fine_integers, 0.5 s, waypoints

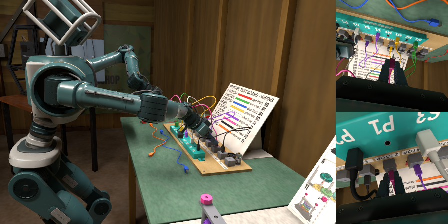R 648 -140 61, 72 0 -70, 0 100 0, 13. L 492 61 167, 78 -1 -62, 1 100 0, 13. Base. Camera 169 -1109 467, 25 93 -25, 97 -25 3
64761,-13982,6073,9,23395,32,1305,49197,6135,16740,132,22446,-19,1299,0,0,0

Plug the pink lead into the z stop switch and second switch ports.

64790,-14003,5666,-21,23615,63,0,49355,6113,16634,149,22478,-7,8,11,0,1
